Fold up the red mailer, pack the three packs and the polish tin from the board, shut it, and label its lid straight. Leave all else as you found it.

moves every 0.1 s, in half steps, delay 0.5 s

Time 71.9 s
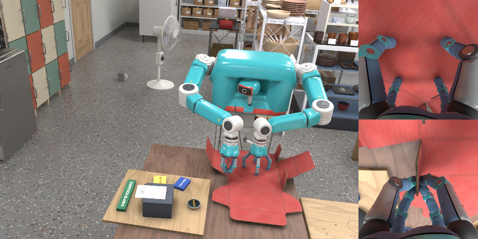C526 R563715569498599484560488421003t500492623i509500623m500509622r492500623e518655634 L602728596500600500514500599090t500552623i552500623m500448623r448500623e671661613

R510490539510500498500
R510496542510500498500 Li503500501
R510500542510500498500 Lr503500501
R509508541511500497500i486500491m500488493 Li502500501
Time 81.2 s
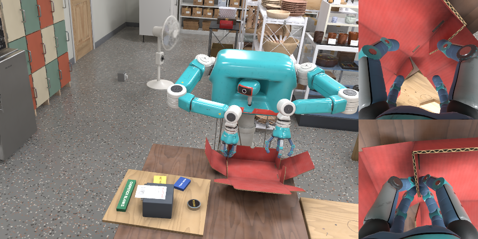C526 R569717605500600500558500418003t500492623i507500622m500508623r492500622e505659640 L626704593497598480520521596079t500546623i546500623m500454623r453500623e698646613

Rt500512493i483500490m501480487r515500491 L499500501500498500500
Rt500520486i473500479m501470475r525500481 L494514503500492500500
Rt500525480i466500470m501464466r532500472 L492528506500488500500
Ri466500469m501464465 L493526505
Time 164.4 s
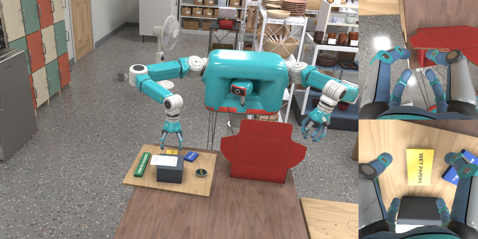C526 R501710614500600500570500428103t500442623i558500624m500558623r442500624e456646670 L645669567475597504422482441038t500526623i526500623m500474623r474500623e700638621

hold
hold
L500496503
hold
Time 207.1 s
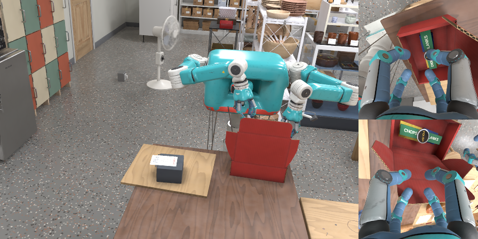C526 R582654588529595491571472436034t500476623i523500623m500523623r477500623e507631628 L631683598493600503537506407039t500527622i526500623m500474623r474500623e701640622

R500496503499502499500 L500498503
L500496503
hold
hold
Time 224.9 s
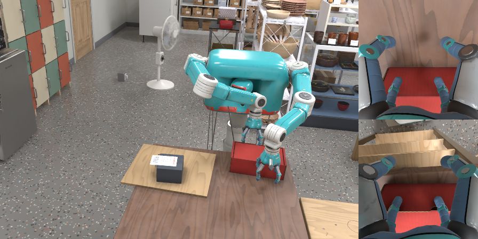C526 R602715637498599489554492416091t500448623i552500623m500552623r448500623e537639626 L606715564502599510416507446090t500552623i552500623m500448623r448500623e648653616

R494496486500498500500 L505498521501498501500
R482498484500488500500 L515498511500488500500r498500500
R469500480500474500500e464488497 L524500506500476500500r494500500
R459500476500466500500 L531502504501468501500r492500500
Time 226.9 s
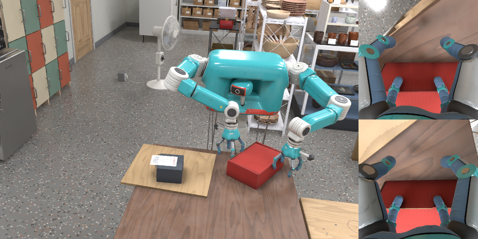C526 R571715605508599492599493507089t500448623i552500623m500550623r450500624e503634629 L631715579492600506509507401089t500552623i552500623m500449623r449500623e691657619

R508500444503460500500 L486500533500464500500r491500499
R512500451501462501500r493500500 L483500530500466500500r492500499
R512500460500468500500 L484498526500472500500
R502500477501480499500 L496498516500484500500r494500499
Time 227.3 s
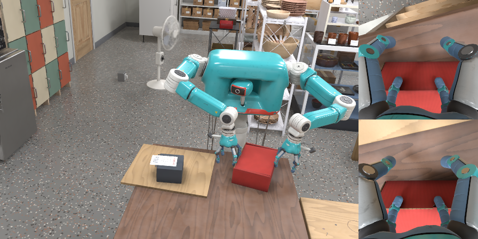C526 R567715591509599496591493541090t500448623i552500623m500551623r449500623e503636629 L633715587490599503543507410089t500552623i552500623m500449623r446500623e699658623

R488494495m500507500 L512492505
R479474502m500503500 L523474499r496500500
R468454503499500501500t500495500i505500500m500502501r497500500 L527454495501502499500t500497500i495500500m500505500r504500501
R434446501499502504500t500487500i514500500m500508500r491500500e451460515 L516438474501502496500t500489500i487500500m500512500r514500501
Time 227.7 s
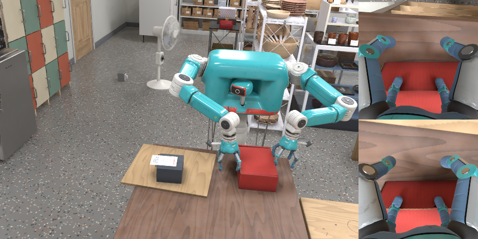C526 R566714579510599499576493565091t500448623i552500623m500553623r448500623e509641627 L631715594489599500566507425089t500552623i552500623m500449623r445500623e702660625

R397448500t500487500m500507500r492500500e430460526 L505430450500502492500i487500500m500512500e491478489
R377458504497504503500t500492500e415468536 L497430438500502489500i488500500m500512500r512500500e461458472
R373468511497504503500e414476543 L498438441501498490500t500497500i495500500m500505500r512500500
R372476515497504503500e416484550 L498458463500498494500t500496500i495500500m500505500r512500500
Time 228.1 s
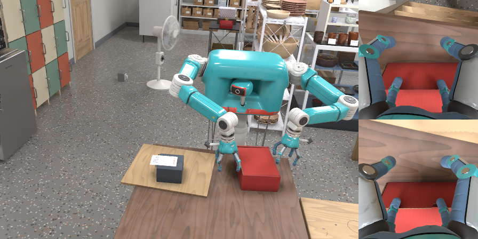C526 R563711577511599500572492569098t500448623i552500623m500559623r443500623e509641627 L634712595489599500569507428090t500551623i552500623m500448623r440500622e704659626

R372484518499506504500e424486553 L501486490t500495500r505500500
R371488520499506504500 Lt500495500r505500500
R371492520499504504500 Lt500494499i492500499m500508499r508500499
R369496521499504507500 Lt500498500i499500500m500501500r503500500
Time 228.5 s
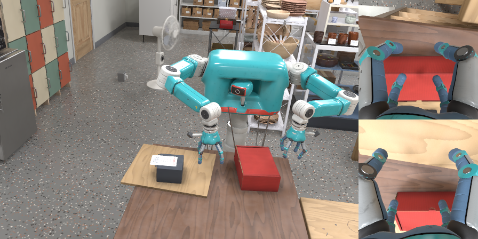C526 R541702577508600498574496567118t500434623i565500623m500565623r435500623e494633633 L635697583495600500569504427066t500541623i538500623m500462623r455500623e700652622

R371500522500504508500e457494547
R372504524502504510500e465494541
R372510524503504511500e472502534
R371516525503504514500e477506528 Li501500500
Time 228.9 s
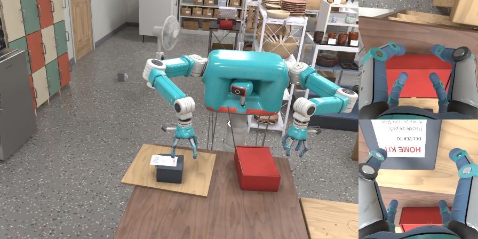C526 R512699581505600496576499564118t500434623i566500623m500566623r434500623e477630644 L636695581497600501569503428057t500536623i535500623m500465623r463500623e697648620

R374520525505504515500
R376526525505504515500
R379538525506504517500
R391558524505502515500
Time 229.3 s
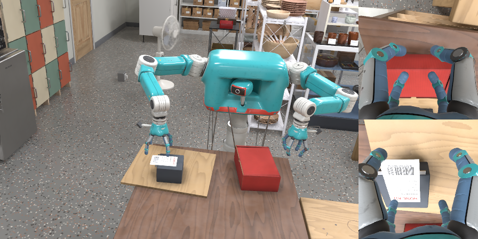C526 R483700586499600496578503562118t500434623i566500623m500566623r434500623e466629655 L636694581496600500569503428055t500534623i534500623m500466623r466500623e697648620

R407568521503502514500
R447544514502502510500
R483512506
hold
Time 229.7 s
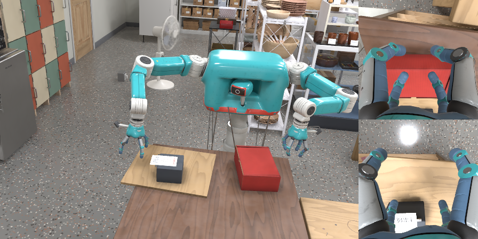C526 R455706591488599500580509560118t500434623i566500623m500566623r434500623e462632660 L636695581496600500569503428055t500534623i534500623m500466623r466500623e697648620

hold
R503520497
R504540496e512518484
R508540497
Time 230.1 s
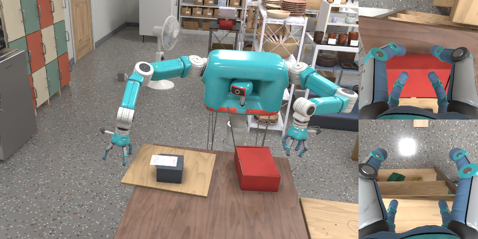C526 R438717594480598503579514559118t500434623i566500623m500566623r434500623e462639660 L635695580497600500569503428055t500534623i534500623m500466623r466500623e697648620

R510524498
R514512499
R520502499
R527500497
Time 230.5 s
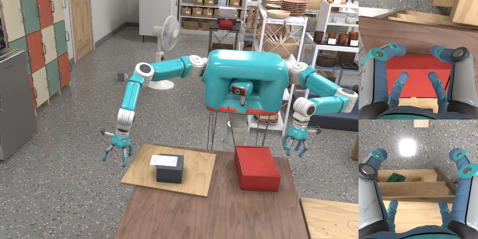C526 R439720594480598503579514559118t500434623i566500623m500566623r434500623e462641659 L636695581497600500569503428055t500534623i534500623m500466623r466500623e697648620

R532500497
R544500497r494500498
R555502493r492500498
R567502489r489500497
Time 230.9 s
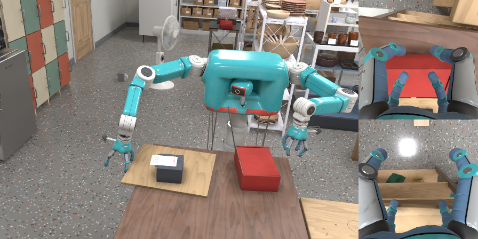C526 R441725593479598503580515559118t500434623i566500623m500566623r436500624e464643657 L636695581497600500569503428055t500534623i534500623m500466623r466500623e697648620

R576502486m500507499r486500497
R573504486m500508499r484500496
R566502487m500508498r481500495
R563504487m500509498r479500495
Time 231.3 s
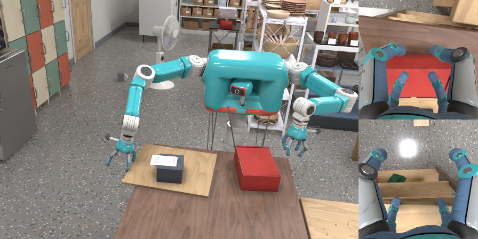C526 R443725593478597503580516557114t500434623i566500623m500561624r443500625e464642657 L635694581497600500569503428055t500534623i534500623m500466623r466500623e697648620

R559504489m500510497r478500494
R546504491m500511497r476500493
R534502493m500512496r474500491
R522498493m500513496r473500490
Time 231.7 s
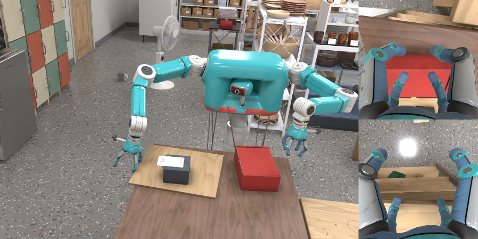C526 R452725592478597504580516557114t500434623i566500623m500561625r444500625e465642656 L635694581497600500569503428055t500534623i534500623m500466623r466500623e697648620

R514488497r471500489
R506462497m500514495r469500488
R504438496496490496500t500506500i497500500m500503498r487500495e489462515
R518442498483460489500t500514500i489500500m500487501r507500499
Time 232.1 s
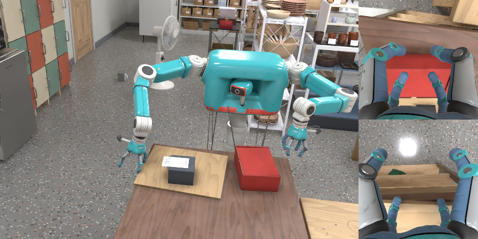C526 R456725591478597503580516557114t500434623i566500623m500561625r444500626e465641655 L635694581497600500569503428055t500534623i534500623m500466623r466500623e697648620

R524470506473430486500i489500500m500484502
R532486510463420493500i489500499m500485501r518500502
R539486511458422502500i489500500m500487500r515500501
R544484511455422510500t500502500i488500500m500488500r514500501
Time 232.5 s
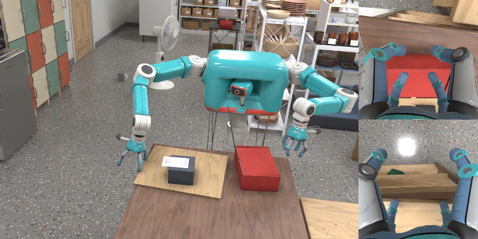C526 R456721591479598503579515559124t500435623i566500623m500571621r428500621e465640656 L635695580497600501569503428055t500534623i534500623m500466623r466500623e697648620

R542486511453422519500t500502499i488500500m500488500r513500500
R543488510453422525500t500505500i488500500m500488500r512500500
R549488509453420530500t500507500i488500500m500488500r512500500
R551486509455418532500t500509500i488500500m500488500r512500500
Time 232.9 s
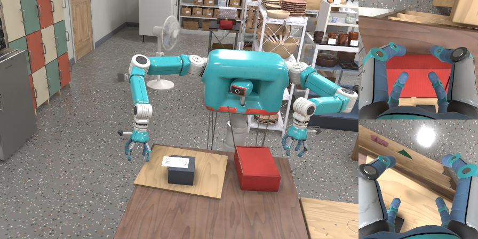C526 R463714591490596473543529585093t500448623i553500623m500554623r445500623e457633668 L635695581497600501569503428055t500534623i534500623m500466623r466500623e697648620

R553486508456416533500t500510500i488500500m500488500r512500500
R551486504457416529500t500512500i489500500m500488500r512500500
R549488497461416524500t500512500i495500500m500495500r505500500
R542488484457420520500t500512500i496500500m500495500r505500500e498540490
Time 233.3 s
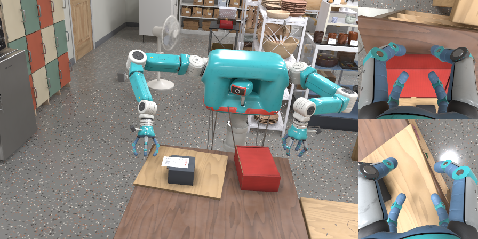C526 R472712592502579439484560578075t500452623i539500623m500540623r460500623e452631683 L636695581497600501569503428055t500534623i534500623m500466623r466500623e697648620

R533488476457428515500t500503500i495500499m500495499r505500499e498564490 Le500500500
R518496487473456508500t500509496i483500493m500483493r517500493e500546494
R506496497t500504500i499500500m500499500r501500500e500518500
Rt500509498i492500497m500492497r508500497
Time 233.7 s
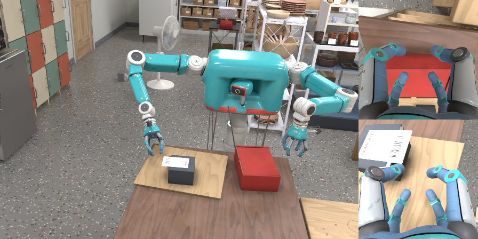C526 R484709593530560426433569528048t500465623i526500623m500526623r474500623e450634689 L636695581496600500569503428055t500534623i534500623m500466623r466500623e697648620

Rt500499502i508500503m500507503r493500503
R500498497t500499501
R501502484500506500500
R503504473500510500500i503500501
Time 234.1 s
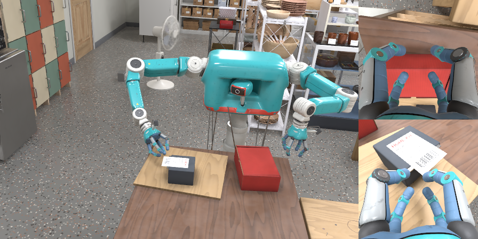C526 R491707590556547431424562481027t500476622i515500620m500516620r484500620e450643687 L635695581497600500569503428055t500534623i534500623m500466623r466500623e697648620

R510502468
R516500471
R516498480
R511498488
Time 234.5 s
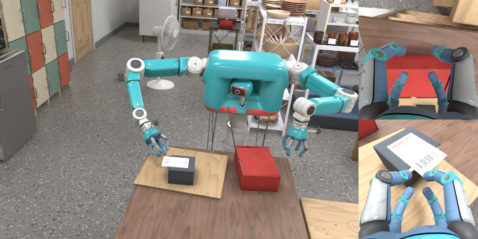C526 R491707589555547431424563482030t500477623i521500623m500521622r480500623e450644687 L636694581497600500569503428055t500534623i534500623m500466623r466500623e697648620

R504498496499502501500
hold
R500496503500500500500
Rt500504500i496500500m500496500r504500500
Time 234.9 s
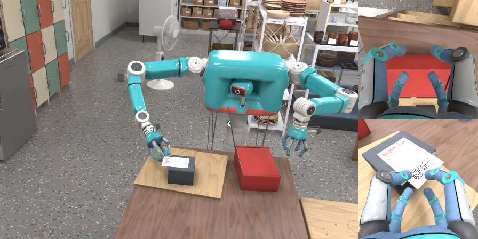C526 R493708582553547429424563485032t500477623i522500623m500522623r478500623e451646682 L636695581497600500569503428055t500534623i534500623m500466623r466500623e697648620

Rt500505500i495500500r505500500
R501498501t500505500i495500500m500495500r505500500
Rt500505500i495500500m500495500r505500500
Rt500505500i495500500m500495500r505500500
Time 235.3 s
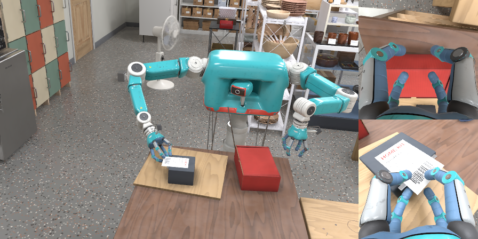C526 R494708581552547428423562485032t500477623i522500623m500522623r478500623e452647680 L636695581497600500569503428055t500534623i534500623m500466623r466500623e697648620

Rt500505500i494500500m500495500r505500500
Rt500505500i494500500m500495500r505500500
Rt500505500i494500500m500495500r505500500
Rt500505500i494500500m500495500r506500500
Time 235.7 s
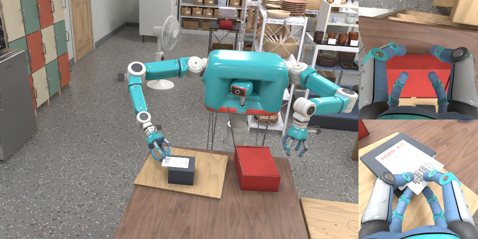C526 R494708581552547428423562485023t500482623i518500623m500518623r482500623e452646680 L636695581497600500569503428055t500534623i534500623m500466623r466500623e697648620

Rt500505500i494500500m500495500r506500500
Rt500502500i493500499m500494499r506500499
Rt500504497i492500495m500493496r507500496
Rt500510493i484500489m500484490r515500490
